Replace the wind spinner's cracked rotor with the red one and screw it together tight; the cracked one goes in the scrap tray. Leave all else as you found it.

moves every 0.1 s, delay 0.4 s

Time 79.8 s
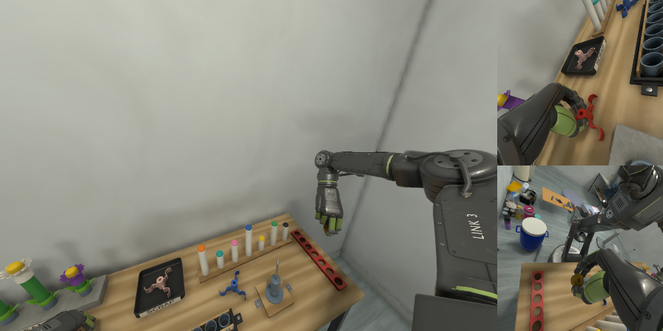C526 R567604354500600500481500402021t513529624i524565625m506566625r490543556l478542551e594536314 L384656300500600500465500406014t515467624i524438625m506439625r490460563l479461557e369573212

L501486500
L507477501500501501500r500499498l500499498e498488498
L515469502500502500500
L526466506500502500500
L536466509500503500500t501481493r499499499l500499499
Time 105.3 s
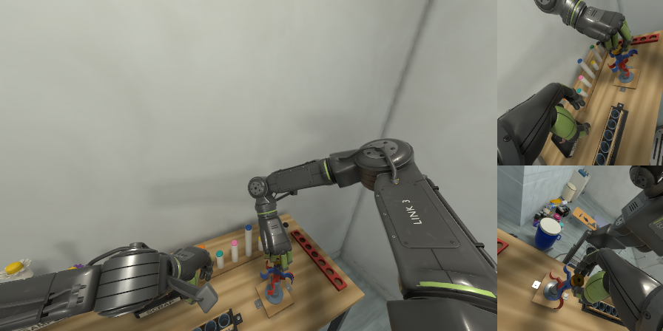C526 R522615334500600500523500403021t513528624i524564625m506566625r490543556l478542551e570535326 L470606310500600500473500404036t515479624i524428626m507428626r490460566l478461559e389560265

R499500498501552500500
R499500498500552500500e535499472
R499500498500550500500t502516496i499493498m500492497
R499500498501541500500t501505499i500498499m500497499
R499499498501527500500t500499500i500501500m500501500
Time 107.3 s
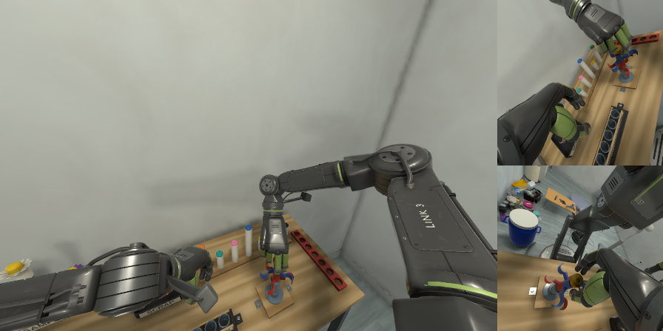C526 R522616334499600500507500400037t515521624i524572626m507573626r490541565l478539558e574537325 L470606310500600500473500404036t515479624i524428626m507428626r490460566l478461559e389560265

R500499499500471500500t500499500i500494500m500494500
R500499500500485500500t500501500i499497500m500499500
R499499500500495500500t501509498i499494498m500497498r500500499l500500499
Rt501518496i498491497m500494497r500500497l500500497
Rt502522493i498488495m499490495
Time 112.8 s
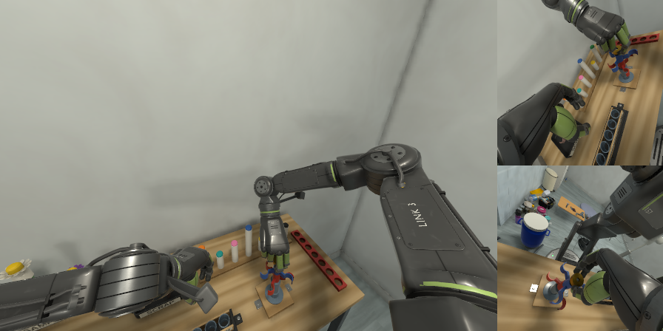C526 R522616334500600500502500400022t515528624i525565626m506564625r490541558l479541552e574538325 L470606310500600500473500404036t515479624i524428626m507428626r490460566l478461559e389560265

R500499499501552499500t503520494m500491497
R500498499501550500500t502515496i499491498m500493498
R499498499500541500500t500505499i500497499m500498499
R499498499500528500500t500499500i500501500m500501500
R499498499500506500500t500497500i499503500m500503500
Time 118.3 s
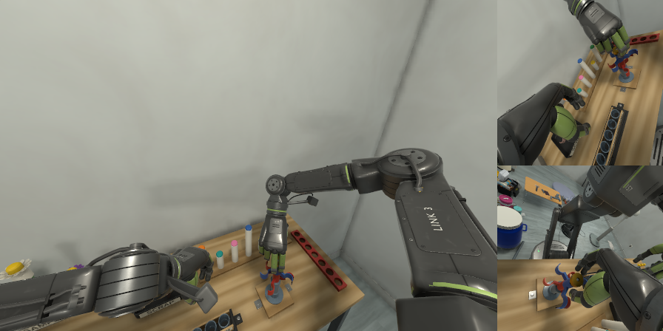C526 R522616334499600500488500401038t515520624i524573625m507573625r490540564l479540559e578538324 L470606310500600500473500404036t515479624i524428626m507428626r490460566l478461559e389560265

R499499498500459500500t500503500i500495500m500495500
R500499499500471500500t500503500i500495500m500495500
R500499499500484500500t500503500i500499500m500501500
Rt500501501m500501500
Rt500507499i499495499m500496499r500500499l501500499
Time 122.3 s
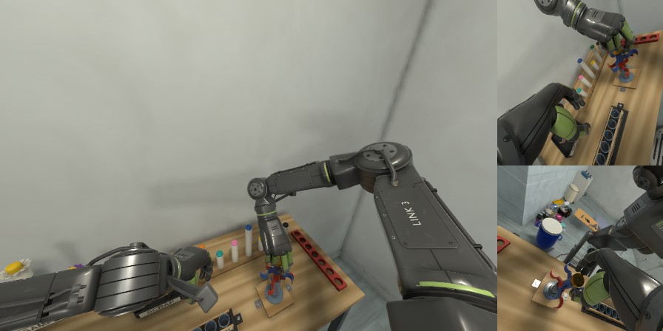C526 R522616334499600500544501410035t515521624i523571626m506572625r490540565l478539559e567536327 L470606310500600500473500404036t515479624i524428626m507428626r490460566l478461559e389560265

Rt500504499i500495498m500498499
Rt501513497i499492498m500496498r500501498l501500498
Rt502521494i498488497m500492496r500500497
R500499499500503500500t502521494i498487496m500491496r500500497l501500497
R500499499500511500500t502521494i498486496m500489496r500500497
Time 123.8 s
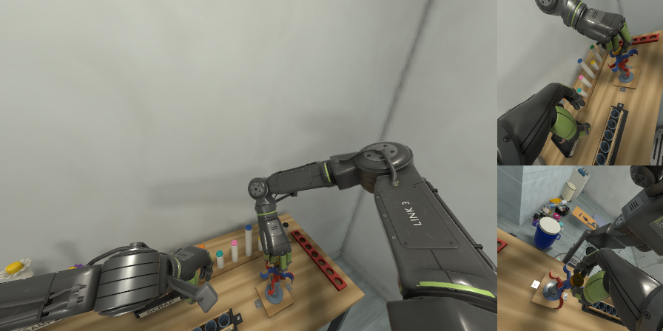C526 R522616334500600500522500402022t515527624i525564626m506565625r490541558l479540553e571537326 L470606310500600500473500404036t515479624i524428626m507428626r490460566l478461559e389560265

R500499499500552500500
R500499499501551500500
R500498499501550500500t502516496i498490498m499493498r500501500e529496472
R499498499500541500500t500505499i499496499m500498499
R499498499500528500500t500499500i500501500m500501500r500499500
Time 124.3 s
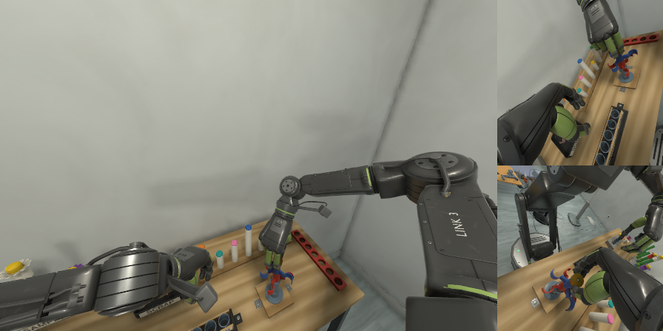C526 R522616334500600500432500426021t516527624i524564625m507564625r490542556l478542551e591539317 L470606310500600500473500404036t515479624i524428626m507428626r490460566l478461559e389560265

R499499499500506500500t500497500i500503500m501503500r500499500
R499499499500483500500t501496500i500505500m500505500
R500499499500465500500t500494500i499509500m500507500r500499504l500498504
R500499498500454500500t500496500i499506499l500499503
R499499498500449500500t500499500r500499507l501498505
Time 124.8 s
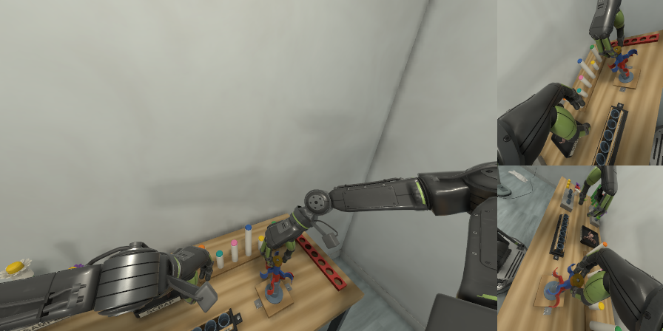C526 R521616334500600500400500496024t515526624i525565626m506565625r490542556l478542551e604537305 L470606310500600500473500404036t515479624i524428626m507428626r490460566l478461559e388560265

R498499498500448500500l501500503
R499499498500448501500r500500504l500500503
R500499498499448501500r500500502l500500502
R500499498500448500500r500500502
R500499498500448500500l500500501e458494516
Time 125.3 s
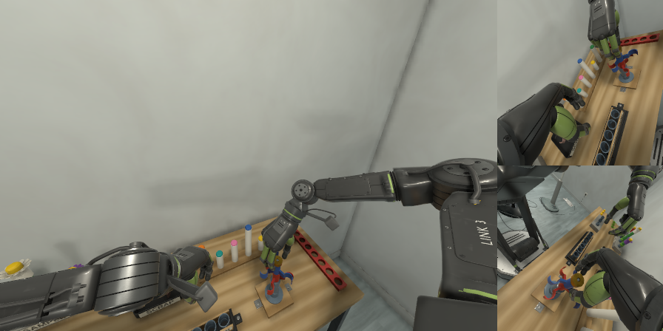C526 R522616334500600500422500438038t515520624i524573625m507573625r490540561l478540555e595539314 L469606310500600500473500404036t515479624i524428626m507428626r490460566l478461559e388560265

R500499498500448500500l500500501
R499498499500449500500t500505500i500496500m500495500l501499501
R499499499500448500500l501499501
R500499499500450500500m500495500
R500499499500460500500t499504500i500496500m500495500
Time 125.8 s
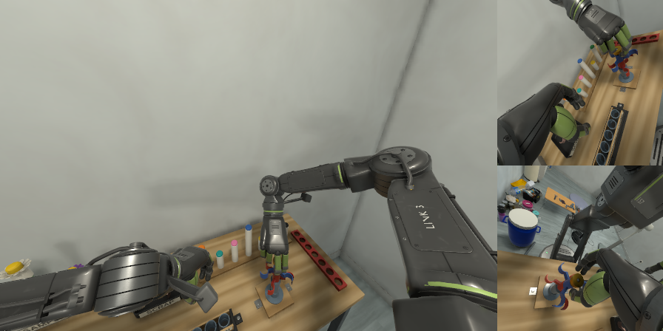C526 R522616334499600500506500400037t515521624i524573625m507573625r490540566l478540558e574538325 L470606310500600500473500404036t515479624i524428626m507428626r490460566l478461559e389560265

R500498499500471500500t499504500m500495500
R500499499500485500500t499499500i500497500m499500500
R500499499500495500500t500503499i500499500m500498499
Rt501512497i499496499m500494498r500500498l500500498
Rt502519495i499492498m500491497r500500497
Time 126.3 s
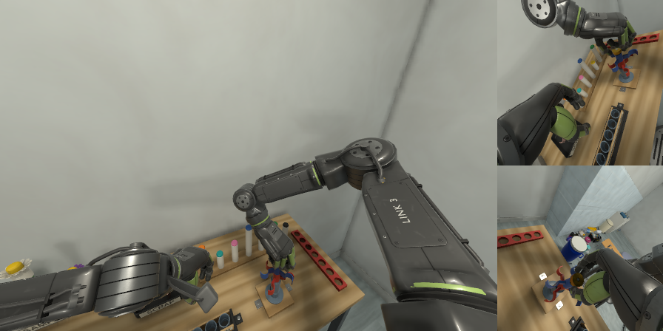C526 R522616334500600500582500443027t516526624i524569625m507567625r490540566l479539559e561535328 L470606310500600500473500404036t515479624i524428626m507428626r490460566l478461559e389560265

R500499499500503500500t501514496i499494498m500493497l501500497
R501499499500511500500t501514496i499493498m500492497r500500497
R501499499500522500500r500500497l501501497
R500499499501536500500r500500497
R500499499501547499500r500500497l500500498
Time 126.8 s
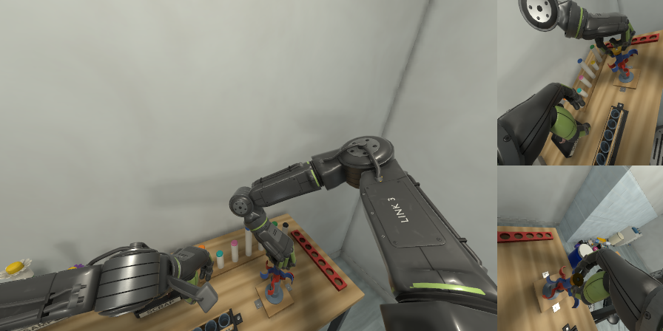C526 R522616334500600500589500455023t515528624i523567625m506565625r490540564l479539558e560534328 L470606310500600500473500404036t515479624i524428626m507428626r490460566l478461559e389560265

R500499499500551500500t502514496m499492497r500500497l500500498
R500499499500551500500t503516496m499491497l500500498
R500499499500551500500t503518495i499492498m499490496r500501498l500501498
R500499499501551500500
R500499499501551500500t502520494i499491498m500490496r499501499l500501499
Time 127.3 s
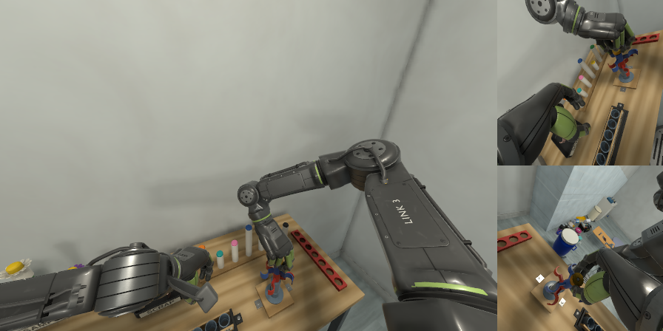C526 R522616334500600500556500417023t514528624i523566625m507565625r490540560l479540554e565536328 L470606310500600500473500404036t515479624i524428626m507428626r490460566l478461559e389560265

R500499499500552499500r499501499l500501499
R501499499500552499500
R501499499501552500500r500501499e539501473
R501499498501552500500
R501499498501550500500t502515496i499493498m500492497
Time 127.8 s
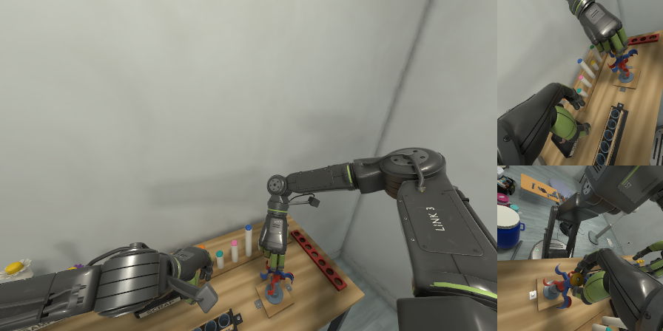C526 R522616334500600500465500406022t515528624i523566625m506565625r490541557l479541551e583539322 L470606310500600500473500404036t515479624i524428626m507428626r490460566l478461559e389560265

R500498498500540500500t501505499i500497499m500497499
R500498498500528500500t500499500i500501500m500501500
R500499498500505500500t500497500i500503500m500503500
R499499499500483499500t501495500i500505500m500504500
R499499499500465499500t501494500i500506500m500506500r500499504l500499501
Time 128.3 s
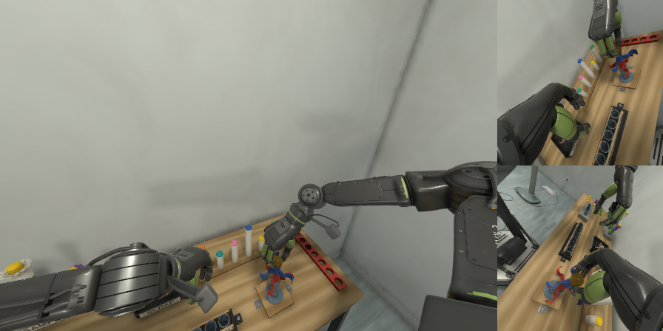C526 R522617334500600500403500474022t515529624i524567625m506565625r490542556l478541551e602539307 L470606310500600500473500404036t515479624i524428626m507428626r490460566l478461559e389560265

R499499499500454500500i500503500l500498505
R499499498500449501500r500499507
R499499498500448501500
R499499498500448501500r500500504l501500504e457495527
R499499498500448500500r500500502l501500504
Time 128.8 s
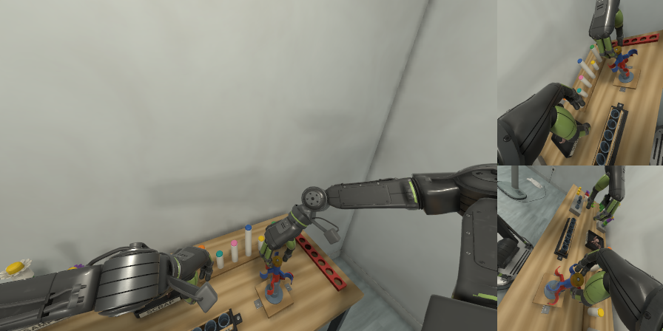C526 R522617335500600500404500471033t515523624i524572625m507570625r490542557l478541551e602540308 L469606310500600500473500404036t515479624i524428626m507428626r490460566l478461559e388560265

R499499498500447500500r500500502l501499502
R500499499500448500500l500500501
R500499499500449500500l500500501
R500499499500449500500t500505500i500496500m500495500
R500499498500448500500
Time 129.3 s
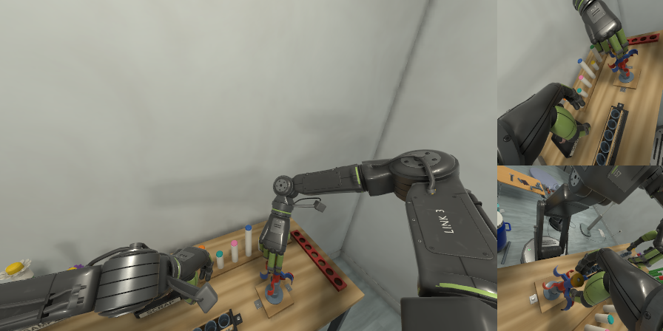C526 R522617334499600500468500405037t515521624i524573625m506573625r490541565l479539558e582539322 L470606310500600500473500404036t515479624i524428626m507428626r490460566l478461559e389560265

R500498498500450500500t500505500i500496500m500495500
R500498499500460500500t500504500i500496500m500495500
R500499499500471500500t500504500i500496500m500495500
R500499499500484500500t500499500i500496500m500497500
Ri500498501m500500499
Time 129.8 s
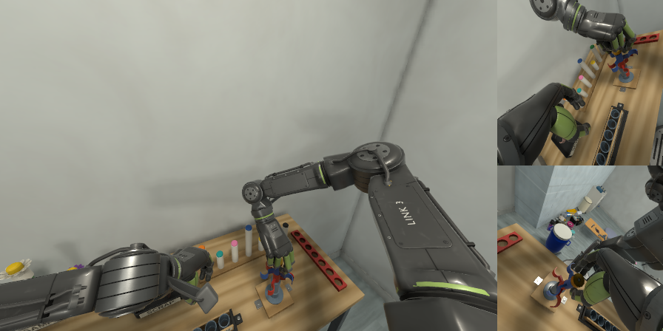C526 R522617334500600500560500420031t515524624i524570625m506570625r490540566l479539560e565537328 L470606310500600500473500404036t515479624i524428626m507428626r490460566l478461559e389560265

Rt500509498i499497499m500496498r500500499l500500499
Rt501518496i499494498m500492497r500500497l500500497
R500499499500502500500t502523493i499491496m499489496l501500497
R500499498500511500500i499491497m499489496r500500497
R500499498500523500500i498490497m499488495r500500497l501501497
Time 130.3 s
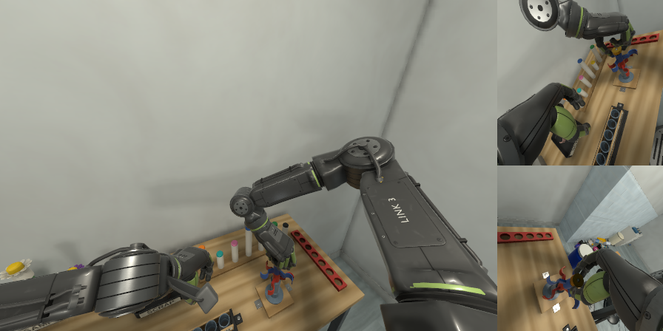C526 R522617334500600500589500455026t515525625i524566626m506566626r490540566l479539560e560534328 L470606310500600500473500404036t515479624i524428626m507428626r490460566l478461559e389560265

R500499498500536500500m500488496
R500499498500546500500r500500497l500500498
R500499498500551499500r500500497l500500498
R500499498500551499500
R500499498501551500500
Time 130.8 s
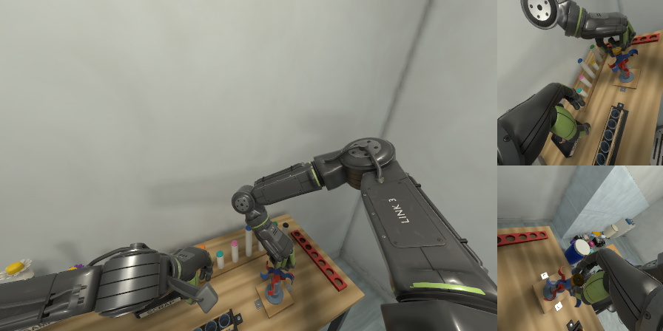C526 R522617334500600500580500440022t516528624i524565625m506565625r490540562l479539556e562535328 L470606310500600500473500404036t515479624i524428626m507428626r490460566l478461559e389560265

R500499498501552500500r500501498l500501498
R500499498501552500500
R499499498500552500500
R499499499500551499500t501522494i499491498r499501499l500501499
R499499499500551499500e536499474
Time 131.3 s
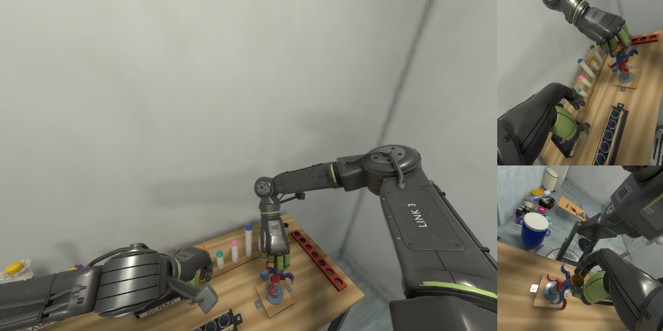C526 R522617334500600500503500400022t516528624i523565625m506564625r490540558l479540553e575538325 L470606310500600500473500404036t515479624i524428626m507428626r490460566l478461559e389560265

R500499499501551500500
R500499498501550500500t500516495i499493498m500492497r500501500
R499499498500541500500t500505499i500498499m500497499
R499499499500528500500t501499500i500501500m500501500r500499500
R499499499500505500500t501497500i500504500m500503500r500499500
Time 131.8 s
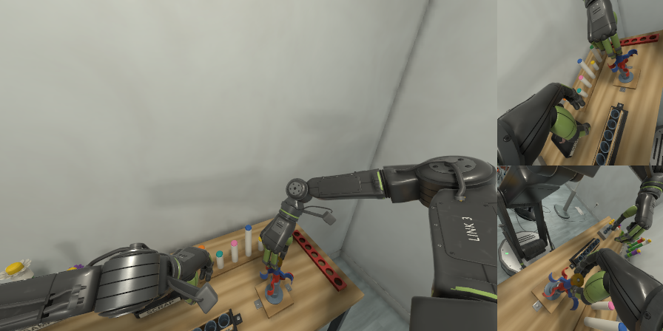C526 R522617334500600500420500441022t516527624i524564625m506564625r490542556l478541551e595539314 L470606310500600500473500404036t515479624i524428626m507428626r490460566l478461559e389560265

R499499499500483500500t501496500i500505500m500504500
R500500499500465499500t501494500i500507500m500508500r500499504l500499501
R500499499500454500500t500496500i500505500m500506500l501498505
R499499499500449500500t500498500m500503500r500499507l500498504
R499499499500448501500l501498504
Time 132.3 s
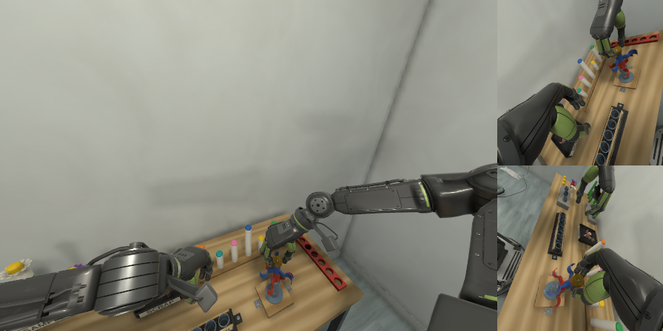C526 R521616334499600500400499495026t515525625i524566625m506566626r490541556l478542551e604538305 L470606310500600500473500404036t515479624i524428626m507428626r490460566l478461559e388560265

R499498499500449501500t500501500r500500504l500500505
R499498498500448500500r500500502e455495524
R500499498500448500500r500500502
R500499499500448500500
R500499499500448500500
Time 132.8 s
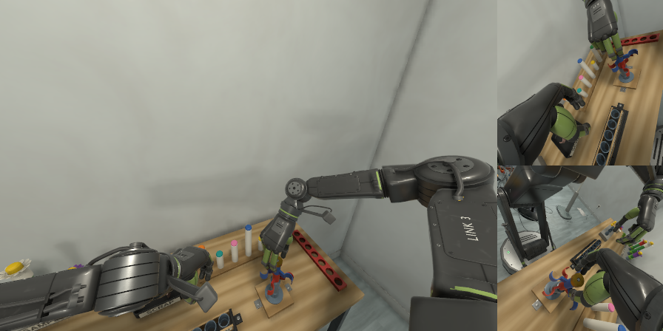C526 R522617334500600500435500424038t516520625i524573625m506573626r490540563l478539555e591540317 L470606310500600500473500404036t515479624i524428626m507428626r490460566l478461559e389560265

R500499499500449500500t499506500i500496500m500494500
R500499498499449500500
R500499498500450500500t500506500i500495500m500494500
R499499499500459500500t500505499i500495500m500494499
R500498499500470500500t500500499i500496500m500494499
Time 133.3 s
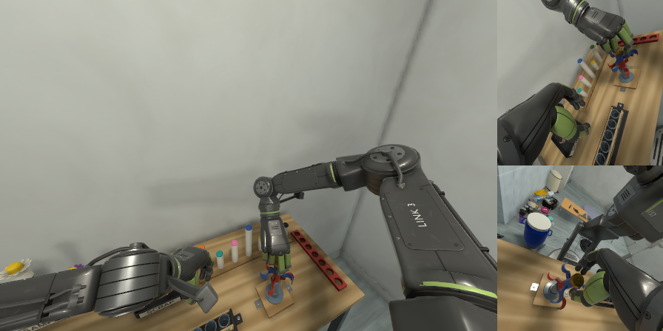C526 R522617334499600500525501403037t516521625i524573625m506573626r490540566l478540559e571538326 L470606310500600500473500404036t515479624i524428626m507428626r490460566l478461559e389560265

R500499499500485500500i500495500m500499499
R500499499500495500500t499506499i499499500m500497499
Rt500515497i499496499m500494498r500501498l501500498
Rt501522494i498492497m500490496r500500497
R500499499500502500500t502522493i499490497m499489496r500500497l501500497
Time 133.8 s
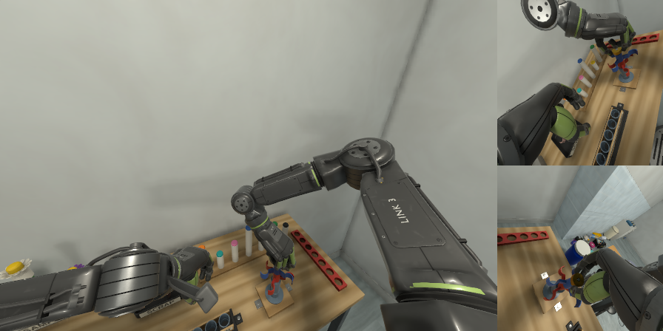C526 R522617334500600500587500451025t516526625i524566625m506566626r490540566l478540559e561535328 L470606310500600500473500404036t515479624i524428626m507428626r490460566l478461559e389560265

R500499498500511500500t502522493m499488495r500500497
R500499498501522500500i499490497r500500497l500500498
R501499499501536500500r500500497l500500498
R500499499500546500500m500489496r500500497l500500498
R500499498500551499500
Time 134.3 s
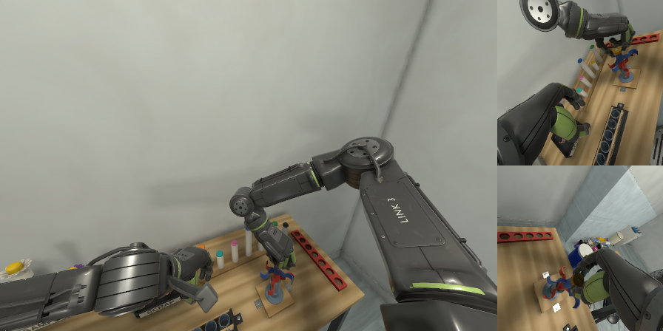C526 R522617334500600500589500454022t516528624i524566625m506566626r490540563l479540557e560535328 L470606310500600500473500404036t515479624i524428626m507428626r490460566l478461559e389560265

R500499498500552500500r500501497l500501498
R500499498501551500500
R499499498501551500500e533501488
R499499498500552500500r499501499l500501498
R499499498500551500500
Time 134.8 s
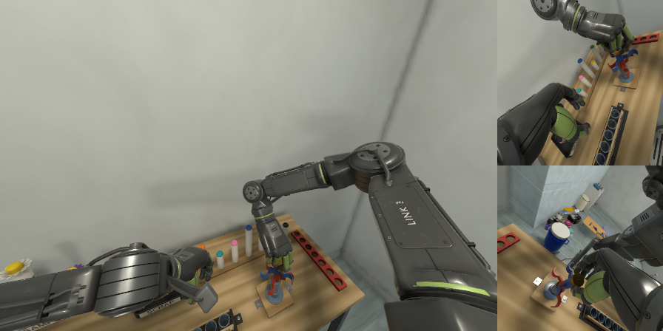C526 R522617334500600500539500408022t515528624i524565625m506565625r490540559l479540554e568537327 L470606310500600500473500404036t515479624i524428626m507428626r490460566l478461559e389560265

R499499499500551499500
R499499499500552499500r500502499
R500499499501552500500
R500498499501550500500t502516495i498493498m500492497r500501500
R499498499501540500500t501506499i499498499m500497499r500499500
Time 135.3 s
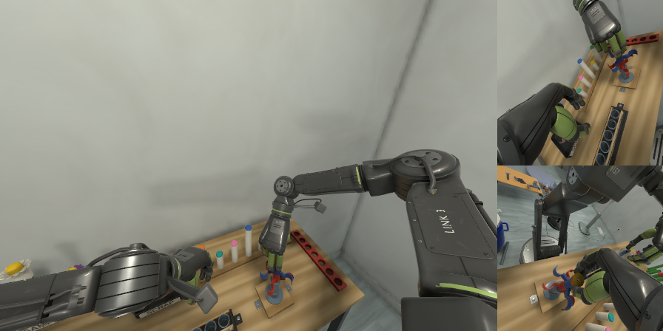C526 R522617334500600500448500415022t515528624i524565625m506565625r490541557l478541551e587539319 L470606310500600500473500404036t515479624i524428626m507428626r490460566l478461559e389560265

R499498499500528500500t500499500i500501500m500501500
R499498499500506500500t500497500i500503500m500503500r500499500
R499499499500484500500t500496500i500505500m500505500
R499500499500465500500t501494500i500507500m500506500r500499504l501498502
R499499499500454500500i500504500l501498505
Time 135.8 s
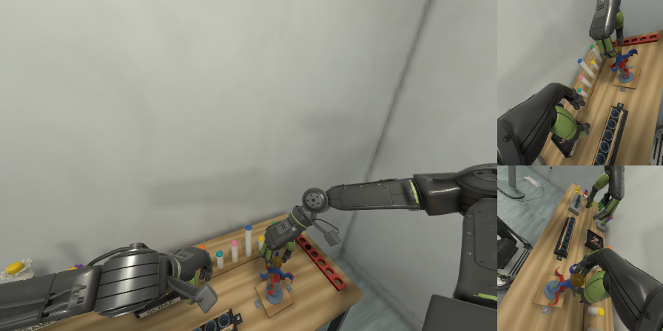C526 R522617334500600500401500487023t515528624i524565625m506566625r490543556l478542551e604539306 L469606310500600500473500404036t515479624i524428626m507428626r490460566l478461559e388560265

R499499499499449500500t500498500i500502500r500499507l500499504
R499499498499448500500l500499503e459495529
R499499498500448501500r500500504l500500503
R499498498500448501500r500500502
R500499498500448500500r500500502l500500503
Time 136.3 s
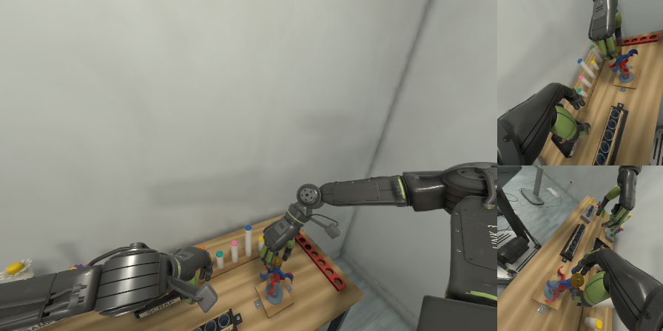C526 R522617334500600500411500454036t515521624i524572625m506573626r490541559l479540553e598540311 L469607310500600500473500404036t515479624i524428626m507428626r490460566l478461559e388561265

R500499499500448500500
R500499499500449500500
R500499499500448500500t500505500i500496501m500494500l501500501
R500499498500448500500e470492505
R500498498500451500500t500505500i500495500m500494500
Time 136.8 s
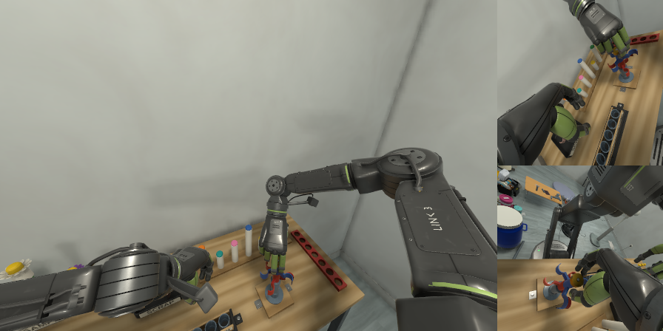C526 R522617334500600500488500401037t515521624i524572625m506573626r490540565l478539558e578538324 L470606310500600500473500404036t515479624i524428626m507428626r490460566l478461559e389560265

R500498499500460500500t500504500i500493500m500494500
R500499499499471500500t500504500i500493500m500494500
R500499499500484500500t500499500i500494500m500499500
Rt500506498i499497498m500497498
Rt501515496i498494497m500494497r500500498l500500498
